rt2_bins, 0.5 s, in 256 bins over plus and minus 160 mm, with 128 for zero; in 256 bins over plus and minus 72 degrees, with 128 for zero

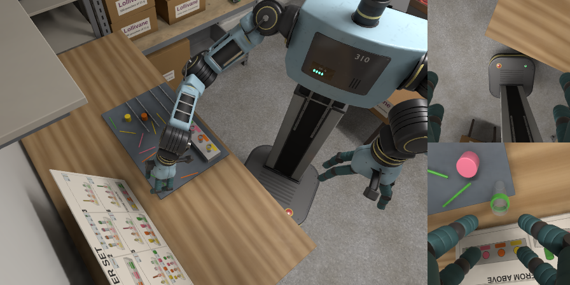R 555 -354 94, 26 -22 -94, 63 78 0, 37, tips 19 -27 131, 19 26 131, -19 27 131, -19 -26 131. L 434 126 370, 0 0 -100, 0 -100 0, 112, tips 19 66 131, 19 -66 131, -19 -66 131, -19 66 131. Base. Camera 830 -38 965, -48 -22 -85, -48 88 4

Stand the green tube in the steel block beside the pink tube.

0 129 128 108 128 127 128 170 128 128 128 128 128 128 128 128 128 128 128 128 128 128 128 128 128 128 0 128 128 128 128 128 128 128 128 128 128 128 128 128 128 128
